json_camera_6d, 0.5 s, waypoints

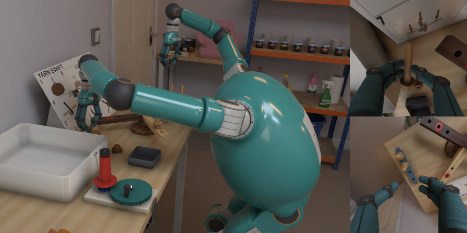R -23 -254 1618, -7 92 38, -62 26 -74, 42, tips 0 -30 145, 12 29 147, -12 29 147. L -320 38 1282, -6 96 28, 60 -19 78, 11, tips 0 13 145, 12 -15 146, -12 -15 147. Base. Camera 617, 6 -92 -38
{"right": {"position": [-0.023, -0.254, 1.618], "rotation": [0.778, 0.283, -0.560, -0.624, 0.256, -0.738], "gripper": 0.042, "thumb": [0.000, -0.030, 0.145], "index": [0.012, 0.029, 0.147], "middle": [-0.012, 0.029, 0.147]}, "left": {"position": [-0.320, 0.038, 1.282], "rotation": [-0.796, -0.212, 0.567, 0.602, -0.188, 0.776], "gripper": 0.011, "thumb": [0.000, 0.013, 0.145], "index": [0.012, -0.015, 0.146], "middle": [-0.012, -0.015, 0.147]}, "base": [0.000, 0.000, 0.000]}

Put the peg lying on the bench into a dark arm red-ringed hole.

{"right": {"position": [-0.023, -0.254, 1.618], "rotation": [0.778, 0.283, -0.560, -0.624, 0.256, -0.738], "gripper": 0.042, "thumb": [0.000, -0.029, 0.145], "index": [0.012, 0.029, 0.147], "middle": [-0.012, 0.029, 0.147]}, "left": {"position": [-0.296, -0.050, 1.295], "rotation": [-0.594, -0.718, 0.363, 0.706, -0.249, 0.663], "gripper": 0.000, "thumb": [0.000, 0.001, 0.140], "index": [0.012, -0.005, 0.142], "middle": [-0.012, -0.004, 0.143]}, "base": [0.000, 0.000, 0.000]}
